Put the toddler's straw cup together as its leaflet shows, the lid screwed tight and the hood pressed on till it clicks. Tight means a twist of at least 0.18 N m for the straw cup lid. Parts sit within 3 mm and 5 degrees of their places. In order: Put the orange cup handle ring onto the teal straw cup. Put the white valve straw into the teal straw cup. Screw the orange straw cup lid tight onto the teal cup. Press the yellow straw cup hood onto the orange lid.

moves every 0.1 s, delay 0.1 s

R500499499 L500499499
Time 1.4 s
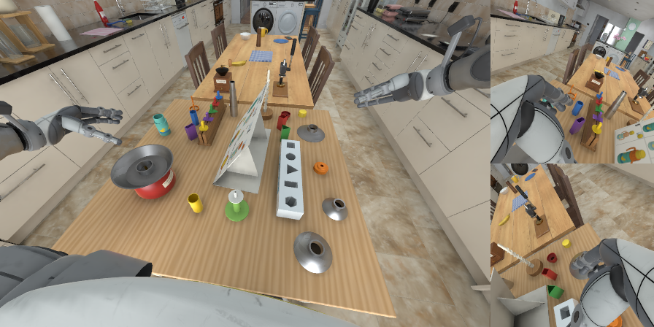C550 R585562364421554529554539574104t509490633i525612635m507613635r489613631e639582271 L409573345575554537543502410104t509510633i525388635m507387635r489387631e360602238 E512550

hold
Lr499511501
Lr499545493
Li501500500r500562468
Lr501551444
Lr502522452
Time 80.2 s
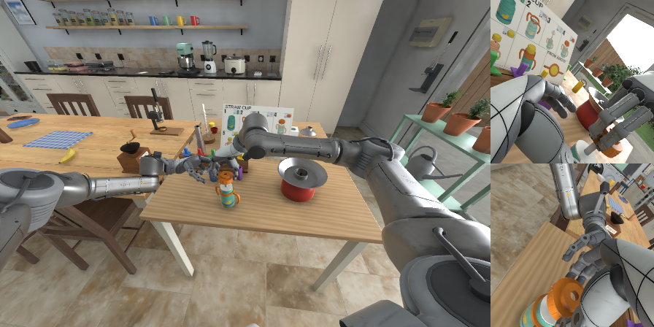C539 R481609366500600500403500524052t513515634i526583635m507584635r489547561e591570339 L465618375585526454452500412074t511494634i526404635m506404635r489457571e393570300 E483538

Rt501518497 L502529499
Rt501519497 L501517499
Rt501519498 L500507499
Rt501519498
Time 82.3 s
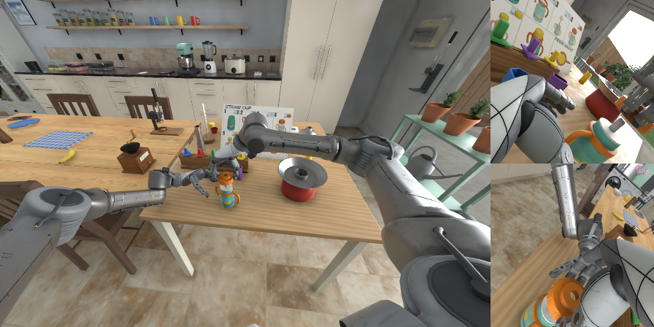C539 R482610366500600501400500493051t513516634i526583636m506583635r489547561e589567341 L468631373585526454452500412084t511498634i525399637m506397635r489399631e396578300 E483538

R499498499499450500500t502530493 L514506492501500499500t500498500i500505499m500505500r500505500e505504501
R500498500499448500500t502530493 L513505492t500498500i500503500m500504500
R500498499499447500500t502529494 L511505493t500499500i500499500m500501500
R499498498500447499500t502529494 L511504493t500491500i500503500m500503500
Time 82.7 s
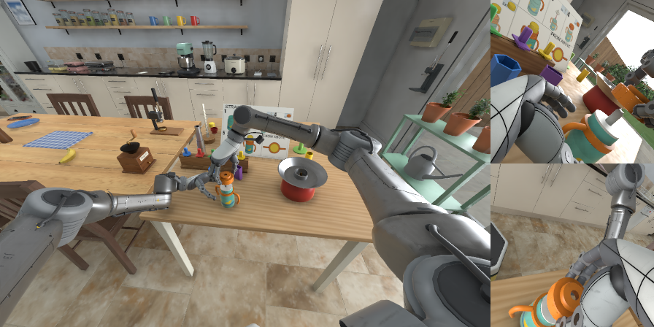C539 R482610366499600500434500425051t513516634i526583636m506583635r489547561e572566346 L474634370585525454452501412075t511495634i525402636m506404635r489403631e397579300 E483538

R499498499500447499500t502529494 L510504493t500501500i500502500m500501500
R499499499500447498500t502530494e445475505 L510504492t500499500i500504500m500503500r500503500
R499499499500447498500t502530494e448457503 L509504494t500498500i500504500m500505500r500505500
R500497500501448498500t502530494e451453499 L508503494t500498500m500505500r500505500e505504501
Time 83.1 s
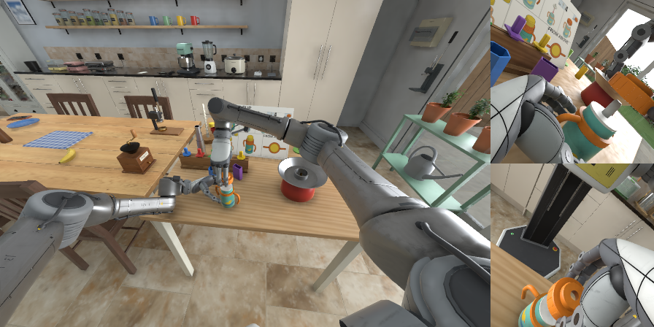C539 R481610366498600499509500400051t513516634i526583635m506583635r489547561e551557348 L479636368585525454452501412068t512492634i525406636m506407635r489406631e397581300 E483538

R500498499501451498500t502530494e456455495 L506502495t500498500i500504500m500505500r500505500e503504500
R501498499501457498500t501530494e463461493 L504500497t500498500i500504500m500505500r500505500
R501497500501469499500t501530493e473469493 Li500504500m500505500r500505500
R501498500501481499500t501530493e481479494 Lt500497500i500505500m500505500r500505500
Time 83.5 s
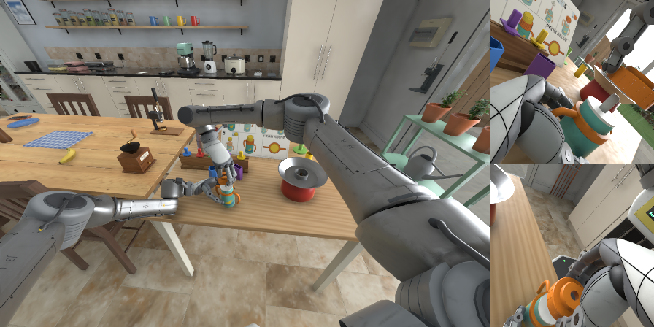C539 R481610366499600499566500425051t513516634i526583635m506583635r489547561e537539346 L481637367585525454452501412060t512489634i525411636m506414636r489413631e398581300 E483538

R502499500501492499500t501530493 Li500505500m500505500r500505500
Rt501530494 Lt500502500i500505500m500500499r500505500
Rt501529494 Li500505500r500505500
Rt501530494 Lt500498500i500501500m500501500r500504500
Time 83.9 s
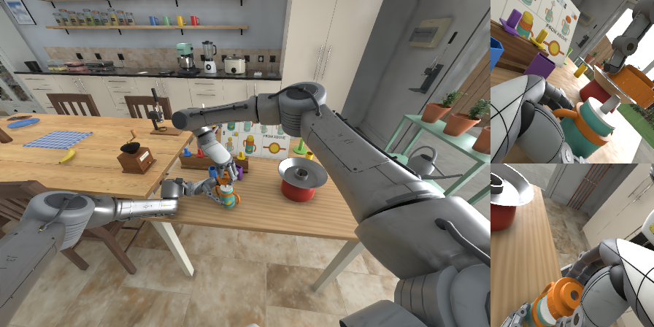C539 R482610366500600500571500429051t513516634i526583635m506583635r489547561e535536345 L481637367585525454452501412059t512491634i525417636m506415635r489419631e398581300 E483538

Rt501530494 Lt501485499i500505499m500505500r500502500
Rt501530493 Lt502473496i499511498m500508499r500502499
Rt501526495i498487498m500487497 Lt502469495i499515497m500508498r500504499
R501502498t500524496i498488498m500488497 Lt502471495
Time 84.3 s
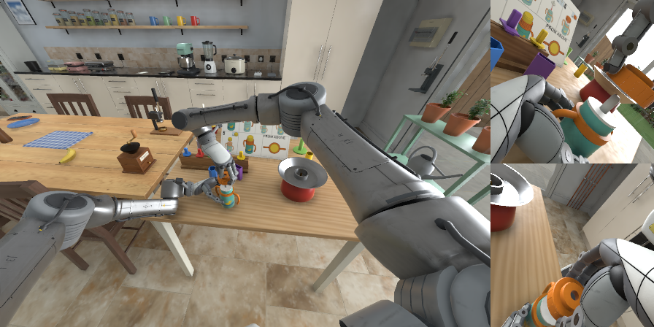C539 R482610366500600500571500429051t513516634i526583636m506583635r489547561e535536345 L481637367585525454452501412054t512487634i525418635m506417635r489419631e398581300 E483538

R501505498t500522496i499489498m500489497 Lt502469494i499518496m500512497
R501509498t500521496 Lt502469494
R500512498t500521496i499490498m500490497 Lt502469494m500511498
R500513498t500520497 Lt502469494i498517497
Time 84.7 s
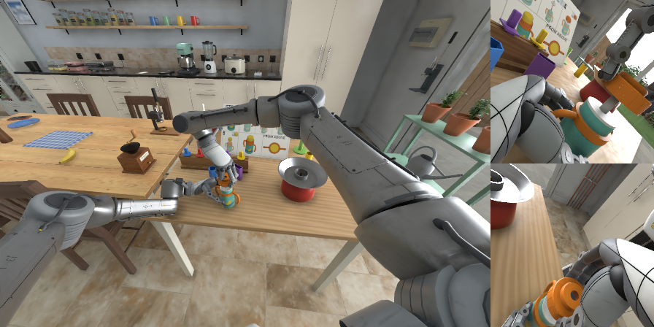C539 R482614366500600500571500429052t513515634i526583635m506583635r489547561e535539346 L481637367585526454452501412054t512488634i525418635m507417635r489419631e398581300 E483538

R501513498500499500500t500520497i499491499m500491498 Lt502469494
R501511499t500519497e496507499 Lt502469494
R501509499t500519497 Lt502469494
R501507499t500519497 Lt502469494
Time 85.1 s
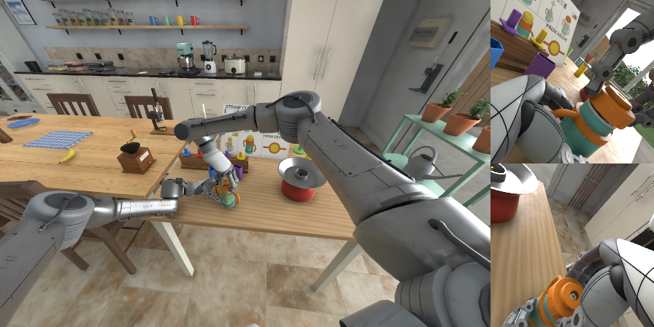C539 R482619366500600500571500430052t513515634i526583636m507583635r489547561e534542346 L481637367585526454452501412054t512488634i525418636m507417635r489419631e398581300 E483538

R501505499t500519498 Lt502469494
R501503499t500519498 Lt502469494
R501502499t500519497 Lt502469494
Rt500519497 Lt502469494
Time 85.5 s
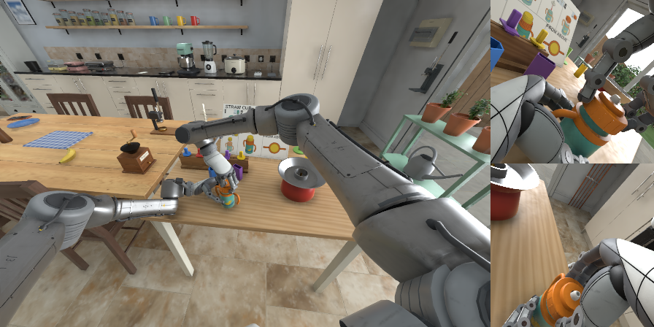C539 R482621366500600500571500430052t513515634i526583636m507583635r489547561e534543346 L481637367585526454452501412054t512488634i525419636m507417635r489419631e398581300 E483538

Rt500519497 Lt502469494
Rt500519497 Lt502469494
Rt500519497 Lt502469494
R500499498t500519497 Lt502469494
Rt500519497e503516501 Lt502469494
Rt500519497e505527503 Lt502469494
Rt500519497e505527502 Lt502468494
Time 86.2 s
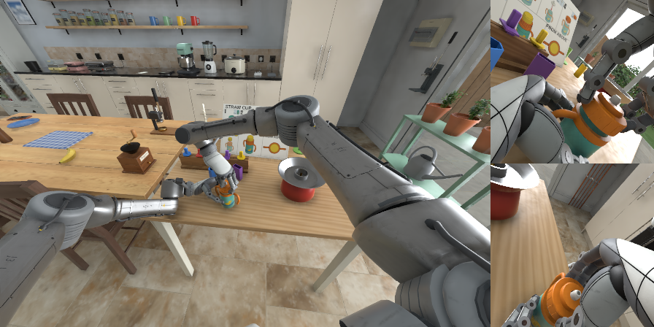C539 R482621366500600500571500430052t513515634i526583636m507583635r489547561e536549347 L481637367585526454452501412054t512488634i525419636m507418635r489420631e398581300 E483538

R501499499500502500500t500519497e503524501 Lt502468494e504504501
R501499499500508500500t500519497e502511500 Lt502468494
R501499499500517500500t500519497e499493501 Lt502468494
R501499498501529500500t500519497e503483501 Lt502468494
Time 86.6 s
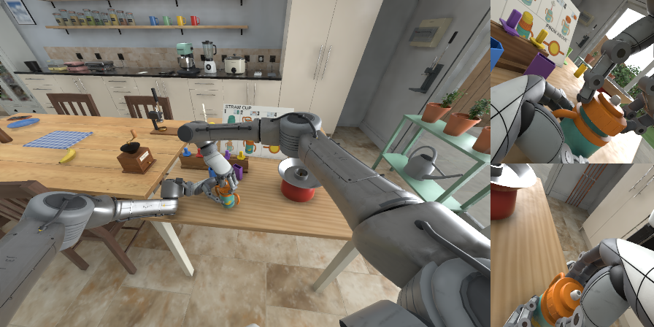C539 R482622366500600500565500424052t513515634i526583636m507583635r489547561e538552347 L481637367585526454452501412054t512488634i525419636m507418635r489419631e397582299 E483538

R501499498501540501500t500519497 Lt502468494
R501499499500547501500t500519497m500491498e526499503 L500499499t502468494
R501500499499550501500t500519497 L501500499t502468494
R501499499500550501500t500519497 Lt502468494
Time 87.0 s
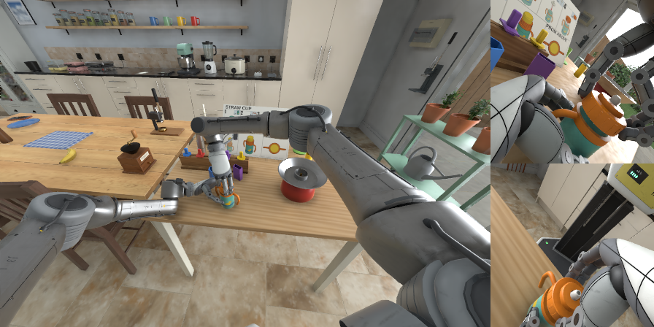C539 R481621365501600501508501400052t513515634i526583636m507583635r489547561e549549348 L481637367585526454452501412054t512488634i525419636m507418635r489419631e397581300 E483538

R501499498500551501500t500519497 Lt502469494
R501499498500551501500t500519497e547490496 Lt502469494
R501499498501551501500t500519497 Lt502468494
R500499498501551501500t500519497e541479491 Lt502469494
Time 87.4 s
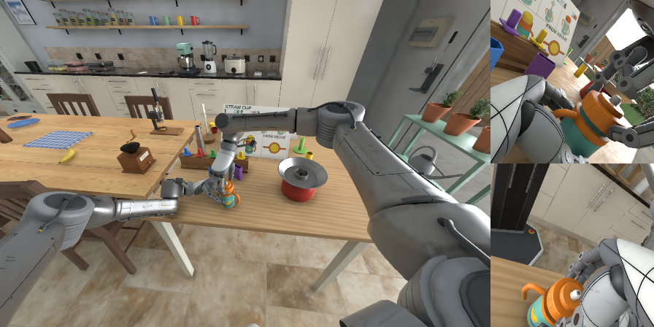C539 R481621365502600501436501423052t513515634i526583636m507583635r489547561e569544347 L481637367585526454452501412054t512488634i525419636m507418635r489419631e397581299 E483538

R500500499501549502500t500519497e528471491 Lt502469494
R500500499501540502500t500519497 Lt502469494
R500499498501531501500t500519497 Lt502469494
R500500499501528500500t500519497e488460493 Lt502469494
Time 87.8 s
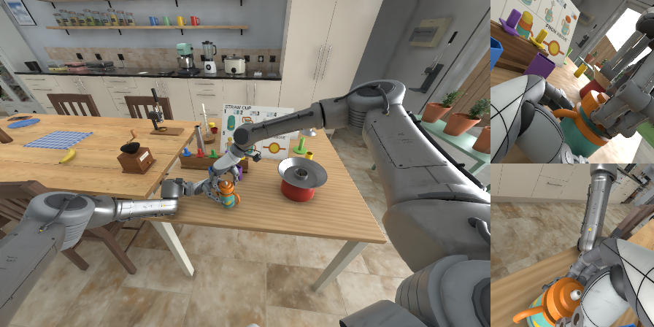C539 R481621366501600500402501478052t513515634i526583636m507583635r489547561e577530343 L480637367585526454452501412054t512488634i525419636m507417635r489419631e397582300 E483538

R500500500501525501500t500519497 Lt502469494
R501499498501519501500t500519497e482471494 Lt502469494m499511497
R501500496500515500500t500519497 Lt502469494
R501500496500514500500t500518497 Lt502469494
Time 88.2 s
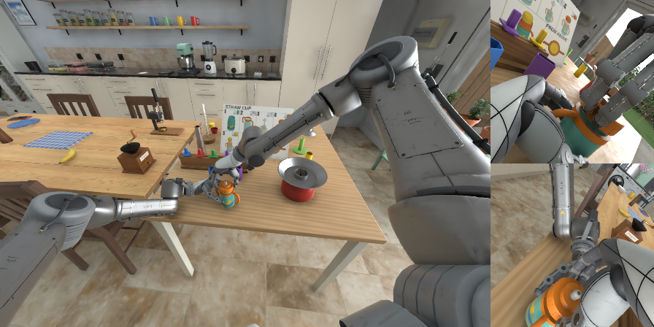C539 R481621366501600500401501512052t513515634i526583636m507584635r489547561e574520341 L481637367585525454452501412054t512488634i525419636m506418635r489419631e398582300 E483538

R502500498500514501500t500518498 Lt502469494
R501500498500514501500t500518498 Lt502468495i499516497
R500499498501515500500t500518497 Lt502468495
R499500498501519499500t500518497 Lt502468494
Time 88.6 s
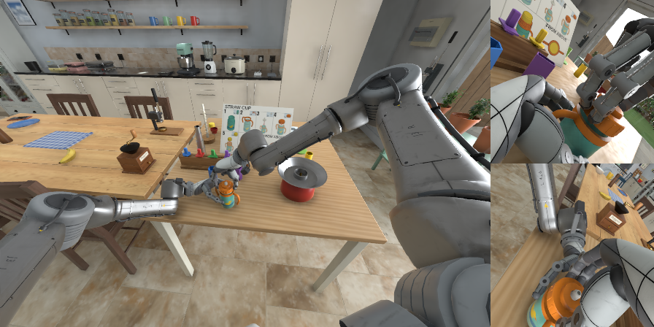C539 R481621365500600500406500533052t513515634i526583636m507584635r489547561e583532342 L480637367585526454452501412054t512488634i525419636m506418635r489420631e397581300 E483538

R500500499500532500500t500518497e501526504 Lt502468494
R500500499500545500500t500518497 Lt502468494
R499500499501550500500t500518497 Lt502468494
R499500499501551500500t500518497e466513511 Lt502468494
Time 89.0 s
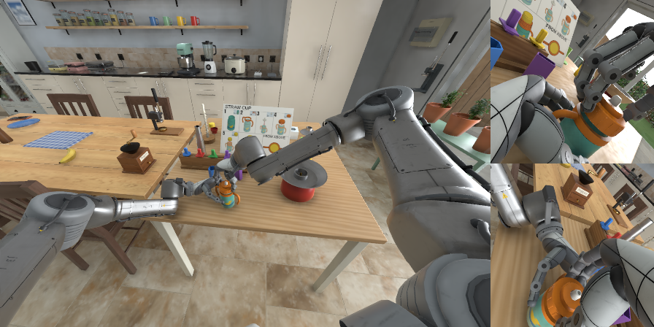C539 R481622366500600499436501577052t513515634i526583636m507584635r489547561e580542344 L480637367585526454452501412054t512488634i525419636m506418635r489420631e397581300 E483538

R499499499501551499500t500518498 Lt502468494
R499499498501550498500t500518498 Lt502468494
R500500498500547498500t500518498e451501506 Lt502468494
R500499498500542498500t500519497i498491499e455496503 Lt502468494
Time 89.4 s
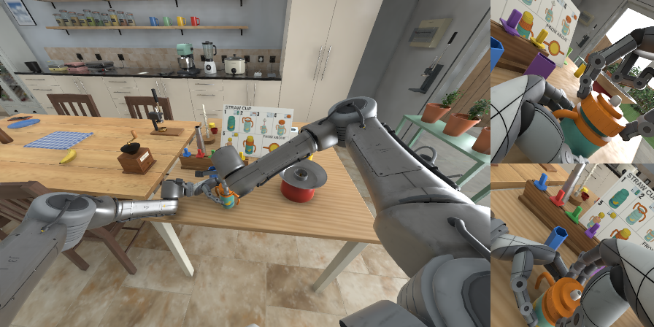C539 R481622366499600499508501600052t513515634i526583636m507584635r489547561e563545348 L480638367585525454452501412054t512488634i525419636m506418635r489420631e398582300 E483538

R500499498501531498500t500519497 Lt502468494
R500499499501519498500t500519497 Lt502468494
R501499499500509499500t500518497 Lt502468494
Rt500518497 Lt502468494
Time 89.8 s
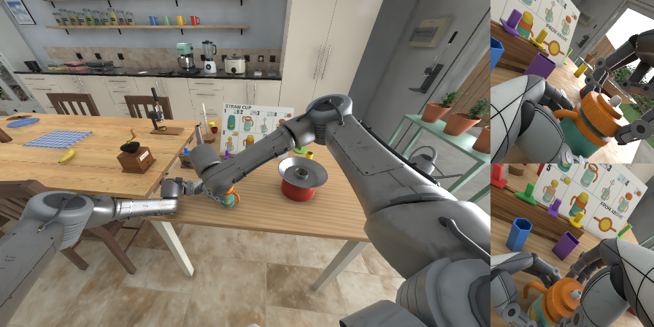C539 R481621366500600500547500589052t513515634i526583636m507584635r489547561e554544348 L481636367585526454452501412054t512488634i525419636m506418635r489420631e397581300 E483538

R501499498500500499500t500518497 Lt502468494
Rt500518497 Lt502468494
Rt500512499i499494499m500494499 Lt502468494
R500498499t500503500i500498500m500498500 Lt502468494
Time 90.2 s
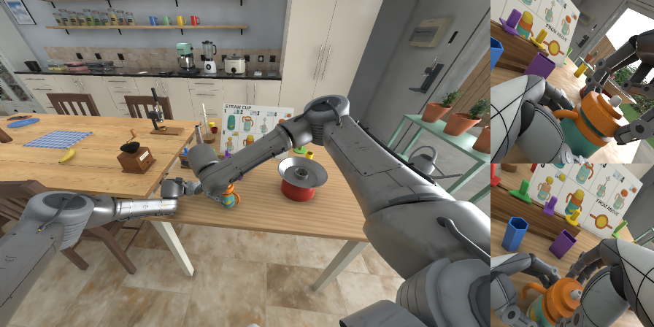C539 R481621366501600500547500588053t513515634i526583636m507584636r489547561e554544348 L481636367585526454452501412054t512488634i525419636m506418635r489420631e397581300 E483538

Rt500499500i500501500m500501500 Lt502468494
Lt502468494
Rt500499500i500501500 Lt502468494
Rm500501500 Lt502468494i498516496
R500498499500498500500t499496500i500504500m500503500 Lt502468494
R500499499500491500500t499494500i500508500m500508500r500498504 Lt502468494
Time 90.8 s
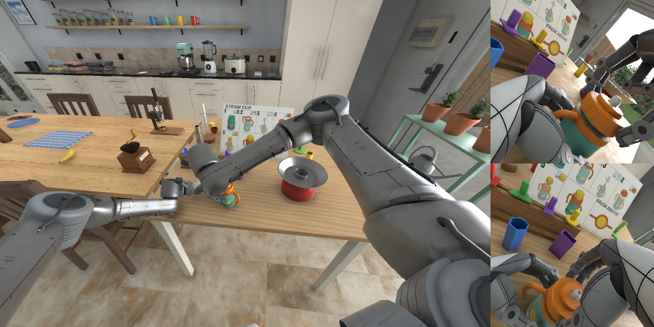C539 R481621366501600500546500589058t512512634i526586636m507587636r489547561e554544348 L481636367585526454452501412054t512488634i525419635m506418635r489420631e397581300 E483538

R501499499500482500500t499496500m500506500r500499506 Lt502468494
R501500499500470501500t500499500r500499506e526495499 Lt502468494
R501500499500459501500r500499505 Lt502468494
R501499498500453500500r500498504 Lt502468494
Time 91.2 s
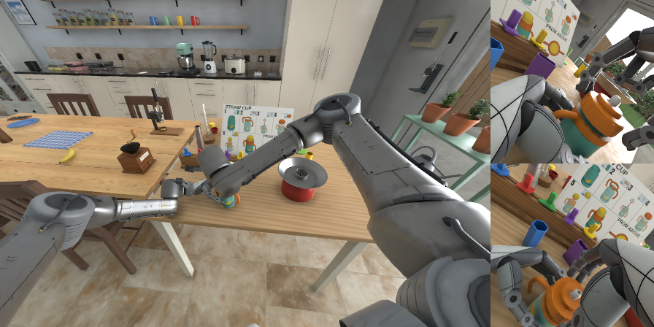C539 R481622366501600500504500600068t512509634i526593636m507593636r489545568e564543348 L480638367585526454452501412054t512488634i524419635m506418635r489420631e398582300 E483538

R501499498499450500500r500499503e545495492 Lt502468494
R500499498499449501500 Lt502468495
R501499498499449502500e536491489 Lt502468495
R501499499499450501500i500499500 Lt501468495
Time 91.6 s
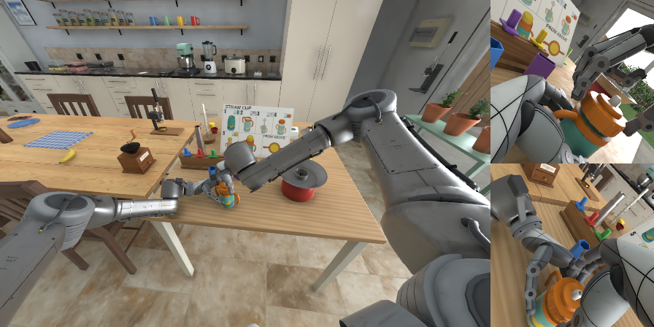C539 R481621365502600500434501575068t512509634i526593636m507593636r489544571e581539344 L480637367585526454452501412054t512488634i524419635m506418635r489420631e397581300 E483538

R501499499499454501500e505474494 Lt501468495
R500498500499467502500 Lt502468494
R500498500499479502500 Lt501467494
R500499499499484501500 Lt501467494
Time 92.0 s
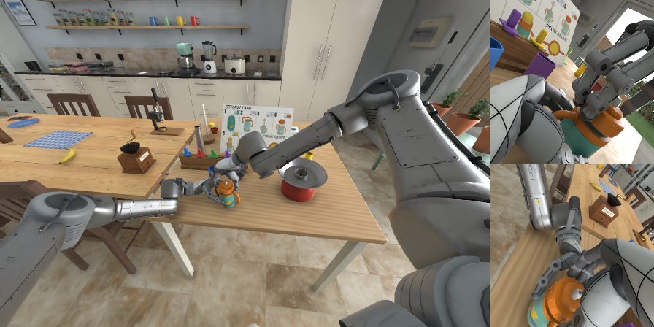C539 R481622365501600500405501531068t512509634i526592636m507593636r489544571e581529342 L480637367585526454452501412054t512489634i524419635m506418635r489420631e397582300 E483538

R500499498500485500500 Lt501468494
R499499498500485500500e457456495 Lt501468494
R497500498500486500500e428440488 Lt501468494
R499496502501487500500e434453487 Lt501468494m500510498
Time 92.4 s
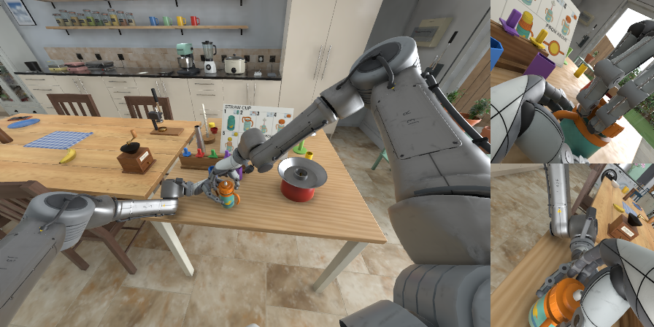C539 R480622365500600500400500508068t512509634i526592636m507593636r489544571e563511339 L480637367585526454452501412054t512489634i524419635m506418635r489420631e397582300 E483538

R501495501501486500500e466484494 Lt501468494
R503500496499485499500e488505503 Lt501468494
R503502498499485499500e494511506 Lt501468494
R502501498499485499500e493511506 Lt501468494
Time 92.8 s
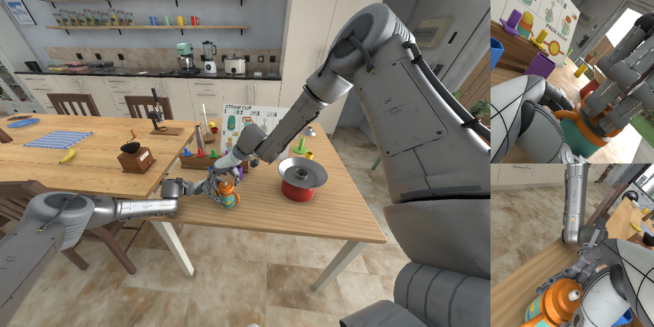C539 R481621366500600501401500486068t512509634i526592636m507593636r489544571e556508338 L480637367585526454452501412054t512488634i524419635m506418635r489420631e397581300 E483538

R501501498499485500500 Lt501468494
R500501498499484500500e491511505 Lt501468494
R499500498500473500500e488519508 Lt501468494
R499499499500459500500e486532513 Lt501468494
